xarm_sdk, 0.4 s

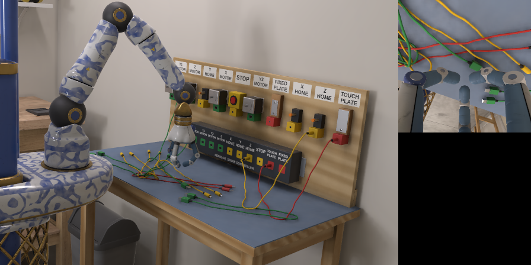R 404 -151 72, 0 0 -100, -5 -100 0, 17, tips 0 -17 133, 14 8 133, -14 8 133. Base. Camera -687 -1415 582, 66 72 -23, 74 -66 7
arm.set_servo_cartesian([404.1, -151.1, 71.6, -179.9, -0.1, -2.9])
arm.set_gripper_position(102)
arm.move_thumb(0.0, -16.9, 132.7)
arm.move_index(14.3, 8.1, 132.7)
arm.move_middle(-14.0, 8.1, 132.5)
base.move(0.0, 0.0, 0.0)

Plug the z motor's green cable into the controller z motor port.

arm.set_servo_cartesian([406.4, -148.2, 58.8, -173.8, 0.1, -3.4])
arm.set_gripper_position(40)
arm.move_thumb(0.0, -12.9, 131.2)
arm.move_index(10.3, 6.1, 130.7)
arm.move_middle(-10.0, 6.1, 130.5)
